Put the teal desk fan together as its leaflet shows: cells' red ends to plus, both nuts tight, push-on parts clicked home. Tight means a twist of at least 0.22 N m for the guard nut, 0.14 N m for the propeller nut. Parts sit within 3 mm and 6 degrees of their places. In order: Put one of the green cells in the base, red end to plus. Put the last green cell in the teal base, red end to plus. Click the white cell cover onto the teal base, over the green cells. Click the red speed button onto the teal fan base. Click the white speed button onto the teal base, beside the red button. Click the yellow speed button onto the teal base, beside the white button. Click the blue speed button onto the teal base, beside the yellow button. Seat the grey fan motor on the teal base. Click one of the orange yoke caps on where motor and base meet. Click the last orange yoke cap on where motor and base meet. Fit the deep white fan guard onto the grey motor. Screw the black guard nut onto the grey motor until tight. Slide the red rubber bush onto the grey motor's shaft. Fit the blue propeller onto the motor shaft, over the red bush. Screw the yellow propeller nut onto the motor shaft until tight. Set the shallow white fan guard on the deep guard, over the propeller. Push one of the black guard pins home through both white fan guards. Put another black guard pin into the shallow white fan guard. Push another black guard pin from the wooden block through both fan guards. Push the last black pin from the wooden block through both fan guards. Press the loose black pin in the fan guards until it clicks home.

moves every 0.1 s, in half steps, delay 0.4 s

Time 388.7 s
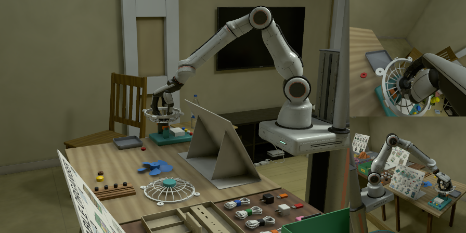C515 R484623713498600501423498564041t519535676i534596677m508598678r486561579l469559572e598500675

R500502498500516500500
R500500498500510500500
hold
hold
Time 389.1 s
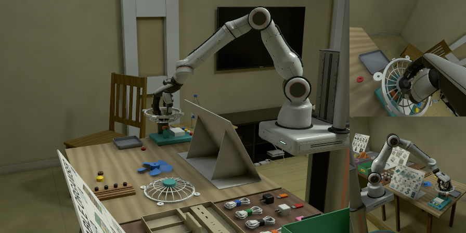C515 R485623713498600501432498574041t519535676i534596677m508598678r486561579l469559572e597500674

R500500500500508500500
R500500500500512500500t508515497
R500500498500518500500
R500500498500522500500
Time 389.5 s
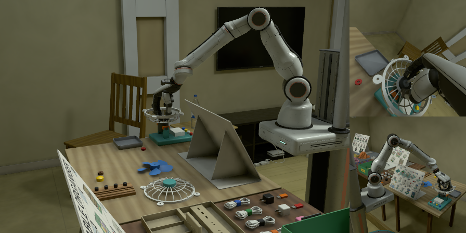C515 R485623713498600501436498577041t518535676i534596677m508598678r486561579l469559572e596501673

R500500498500520500500
R500502500500516500500t509513497i499496499m500495498
Rt503505499i499499500m500497499r500500501l501500501
R502504500t500502500i500501500m500498499r500499504l501499503
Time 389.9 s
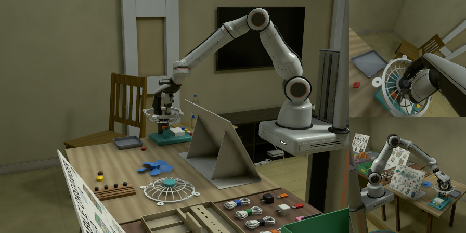C515 R484622713498600502445497584040t519535676i534596677m508598678r486561579l469559572e594502672

Rr500498505l501498504
Rr500499504l501498504
Rm500498500
Rt500501500m500499500r500501499l500501499
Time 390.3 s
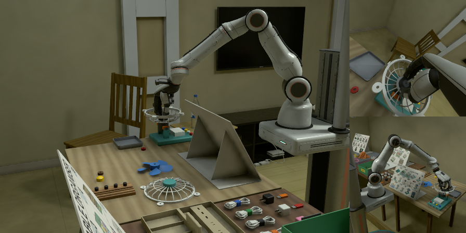C515 R484622713498600502451497587038t524537676i533595677m509597678r486560581l469559573e593502672

Rt500499500m500501500r500501497l500501498
Rt500498500i500501500
Rt500498500i500502500m500502500
Rt500498500i500503500m500503500
Rt500498500i500503500m500503500
